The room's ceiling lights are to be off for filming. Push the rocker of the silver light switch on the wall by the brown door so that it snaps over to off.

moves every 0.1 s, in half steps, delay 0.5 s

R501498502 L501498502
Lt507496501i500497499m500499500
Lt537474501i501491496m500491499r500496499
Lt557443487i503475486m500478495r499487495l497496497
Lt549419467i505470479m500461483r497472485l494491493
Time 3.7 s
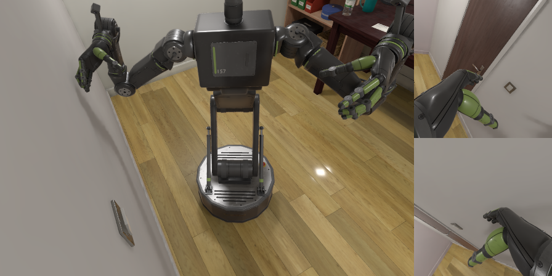C549 R410607415556531423418503443096t515488623i521606624m504606625r487607622l472604602e394665484 L562592362408538496496500600096t515512623i521394624m504394625r487393622l472396602e619645413

Lt509413453i504473478m500465479r496470480l490484486
Lt485440464l491484485
Lt480470482i501495495m501492492r498491492l495492492
Li501498497m501499500l498498497
Lt496503506i502506505m500525518r500512510l499502501
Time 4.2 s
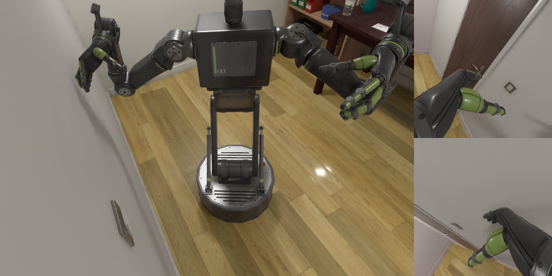C549 R410607415556531423418504442096t515488623i521606624m504606625r487607622l472604602e394665484 L562592362408538496496500600088t553487623i522385620m504383624r487388620l471395602e619645413

Lt491511513i502516512m500583518r503561521l502526513
Lt483517516i503518513m501607477r506598492l511566504
Lt477517511i502519510m501577440r506585449l516576471
Lt482510504i501511504r503541440l511548450
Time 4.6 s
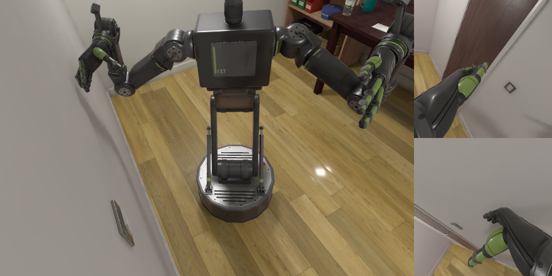C549 R410607415556531423418504442096t515488623i521606624m504606625r487607622l472604602e394665484 L562592362408538496496500600031t562401577i526361603m504348603r483358600l462381590e619645413

Lt492506502i500506501l507514463
Li500503500m500500494l502499484
Lt500503501i500499499m500500498l501500497
L494502499t500502500l501500498
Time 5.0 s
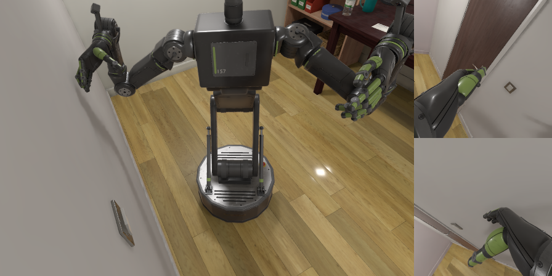C549 R410607415556531423418504442096t515488623i521606624m504606625r487607622l472604602e394665484 L562592362408538496496500600000t550410590i528379617m504432619r487422619l467415606e619645413

L482508496497500500500l500500498
L465516491492502499500t499500500
L452522487489502499500l500499499
L439530479489502499500
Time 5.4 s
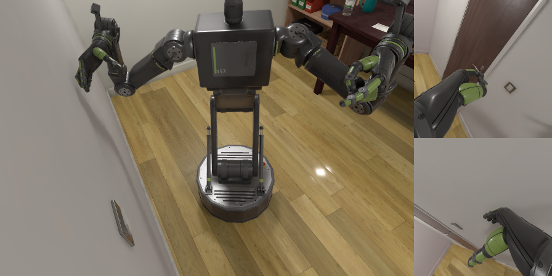C549 R410607415556531423418504442096t515488623i521606624m504606625r487607622l472604602e394665484 L562592362408538496496500600000t533420595i529392622m505460565r490463560l478463557e619645413

L428536475487502500500
L419542474486504498500
L414544473483504498500
L412546471483504498500
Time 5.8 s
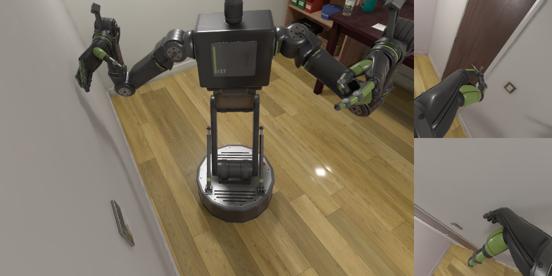C549 R410607415555531423418503443096t515488623i521606624m504606625r487607622l472604602e394665484 L558594361408539495496503600000t533422595i529390621m505460564r490463559l478463555e618647412

L414544473483502498500
L414546473483502498500
L414546473483502498500
L414546473483502498500
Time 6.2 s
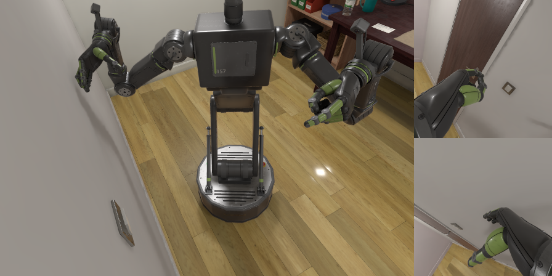C549 R410607415555531423418504443096t515488623i521606624m504606625r487607622l472604602e394665484 L543602355408539494499513599000t532422595i529390621m505460564r490463559l478462554e610654410

L414544473483504498500
L414546473483504498500
L414546473483502498500
L415544472484502499500e454506495
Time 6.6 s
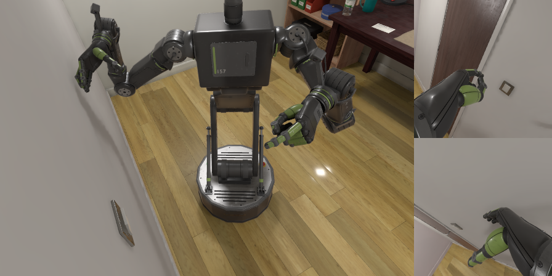C549 R409607415556531423418504443096t515488623i521606624m504606625r487607622l472604602e394665484 L523612349409540491502525597000t532422595i529390621m505460564r490463559l478462554e598662408

L414542470484502499500e473486485
L416540469483502498500e471480482
L414540470483504498500e452484484
L417536471484502499500e442486487
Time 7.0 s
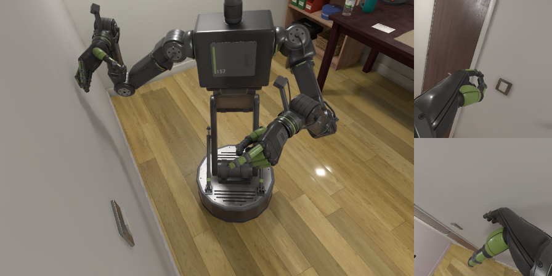C549 R409607415555531423418504443096t515488623i521606624m504606625r487607622l472604602e394665484 L503623342409541489506537593000t532422595i529390621m505460564r490463559l478462554e586668408

L422534471486502498500e440482488
L432526474486502498500e446476486
L442520477489502499500
L454514480492500499500
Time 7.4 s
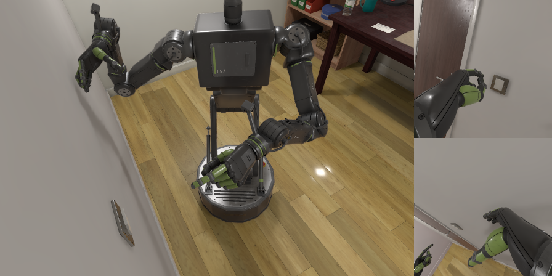C549 R409607415555531423418504443096t515488623i521606624m504606625r487607622l472604602e394665484 L483633335410541486509548587000t532422595i529390621m505460564r490463559l478462554e577666405

L465508484493500500500
L474504490496500501500
L485500494497500500500
L493500498
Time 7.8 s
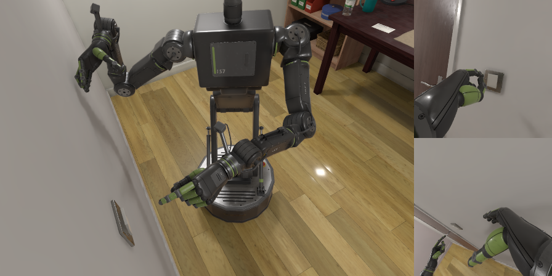C549 R409607415555531423418504443096t515488623i521606624m504606625r487607622l472604602e394665484 L465641329410541484512558581000t532422595i529390621m505460564r490463559l478462554e566662402

hold
hold
hold
hold
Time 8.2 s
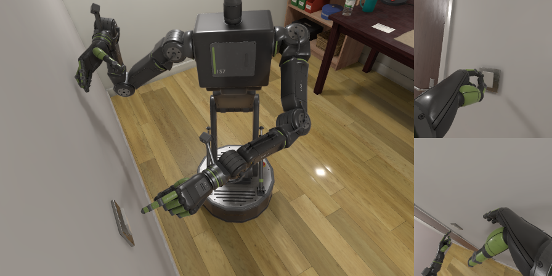C549 R409607415555531423418504443096t515488623i521606624m504606625r487607622l472604602e394665484 L456644325410540483513562578000t532422595i529390621m505460564r490463559l478462554e559656399

L502496503
L504494505
hold
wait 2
L493494500
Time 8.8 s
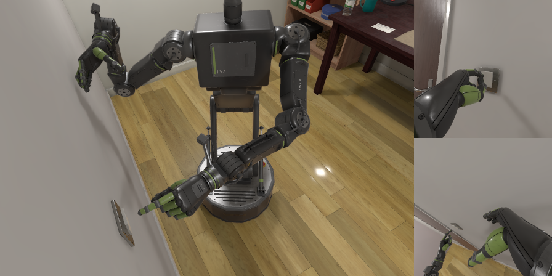C549 R409607415556531423418504443096t515488623i521606624m504606625r487607622l472604602e394665484 L455644324410541483513562577000t532422595i529390621m505460564r490463559l478462554e558654399

L482490496
L474490495
L477494493
L482496493
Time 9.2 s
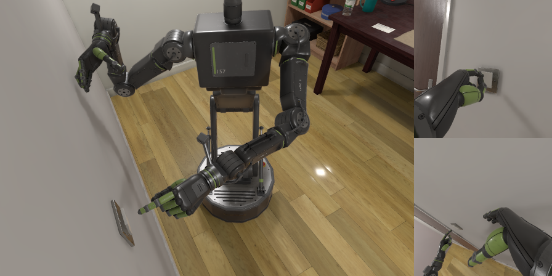C549 R409607415556531423418504443096t515488623i521606624m504606625r487607622l472604602e394665484 L455644324410541483513562577000t532422595i529390621m505460564r490463559l478462554e558654399

L491496495
L493498498
L490498497
L490498497i499499500
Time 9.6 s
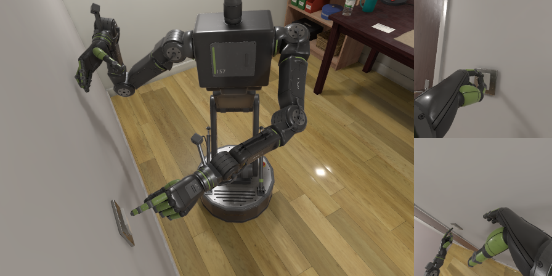C549 R409607415556531423418504443096t515488623i521606624m504606625r487607622l472604602e394665484 L450643323410541483513562577000t532422595i529390621m505460564r490463559l478462554e555651398

hold
L494500502i500497499
hold
Li500496499
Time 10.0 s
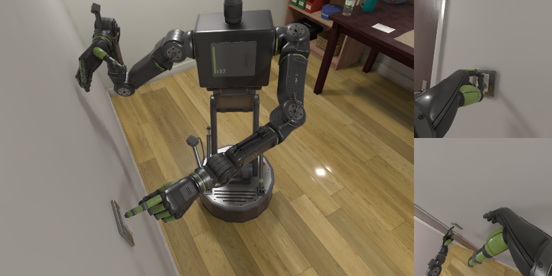C549 R410607415556531423418503442096t515488623i521606624m504606625r487607622l472604602e394665484 L448643322410540482513562577000t532422595i529391621m505460564r490463559l478462554e553645396

Li500494498
L496502505i500493498
L507502512
L522502519i500493498e527548509
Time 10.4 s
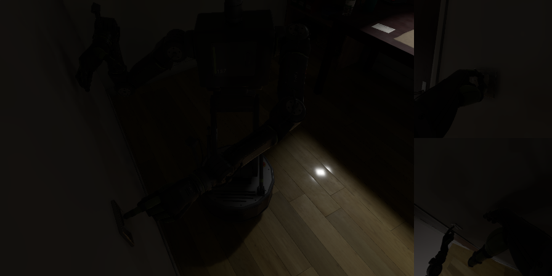C549 R410607415556531423418503442096t515488623i521606624m504606625r487607622l472604602e394665484 L447642321410540481512563577000t532422595i529394622m505460564r490463559l478462554e551641396

L547498525i500499500
L568494533i500502501
L578496539
L573496539
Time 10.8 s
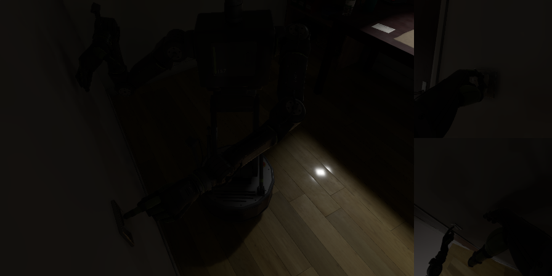C549 R410607416555531423418504443096t515488623i521606624m504606625r487607622l472604602e394665484 L447642321410540481512563577000t532422595i529392622m505460564r490463559l478462554e551642396

L558498533i500501500
L544498527
L529498518
L519498511
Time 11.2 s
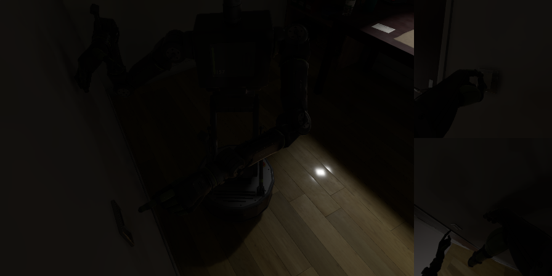C549 R409607415556531423418504442096t515488623i521606624m504606625r487607622l472604602e394665484 L457643326411541482513562577000t532422595i529389621m505460564r490463559l478462554e560655399

L510498507
L505498504
hold
hold
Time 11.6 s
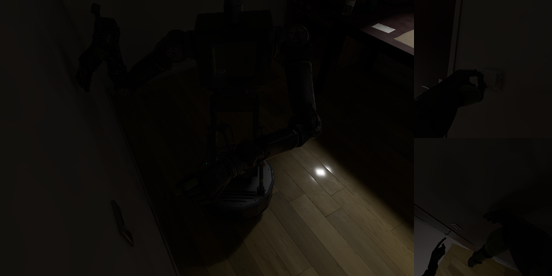C549 R409607415556531423418504442096t515488623i521606624m504606625r487607622l472604602e394665484 L469643333411541482513562577000t532422595i529390621m505460564r490463559l478462554e572664403

hold
hold
hold
hold
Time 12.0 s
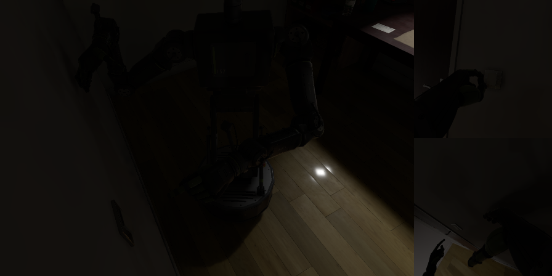C549 R409607415556531423418504443096t515488623i521606624m504606625r487607622l472604602e394665484 L471643333410541482513562577000t532422595i529390621m505460564r490463559l478462554e574665404

hold
hold
hold
hold
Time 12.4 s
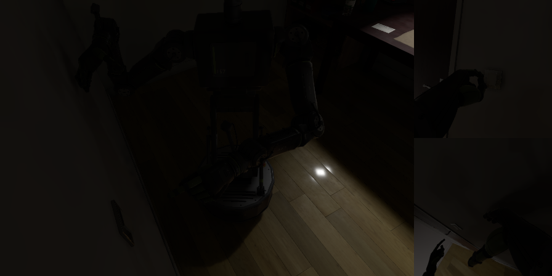C549 R409607415556531423418504443096t515488623i521606624m504606625r487607622l472604602e394665484 L471643333410541482513562577000t532422595i529390621m505460564r490463559l478462554e574665404

hold
hold
hold
hold
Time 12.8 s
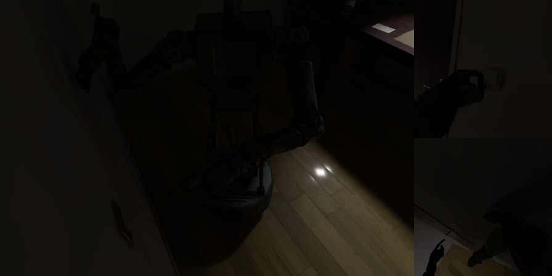C549 R409607415556531423418504443096t515488623i521606624m504606625r487607622l472604602e394665484 L471643333410541482513562577000t532422595i529390621m505460564r490463559l478462554e574665404

done
